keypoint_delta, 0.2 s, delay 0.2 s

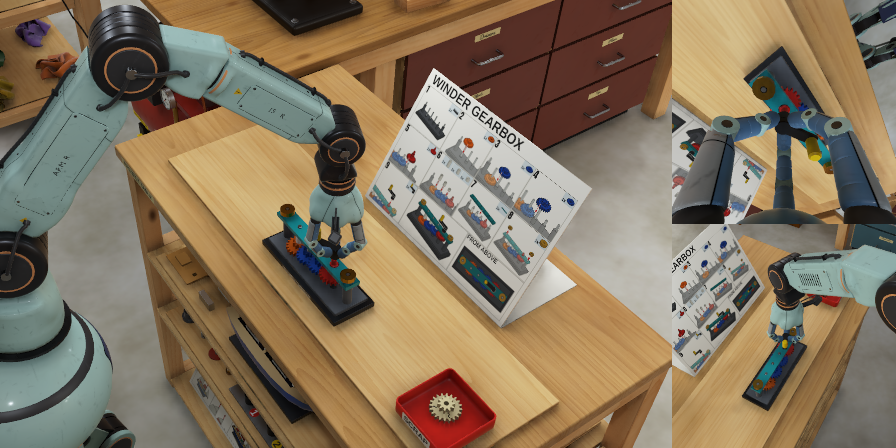R 19 1093 1077, 0 100 0, -85 -1 53, 13, tips 0 -14 144, 11 7 143, -14 8 144. Base. Camera 1222, 1 69 72, 100 -2 0

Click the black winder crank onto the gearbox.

R495509503511498491501500500t500526482i470483473m530481474 B500500500
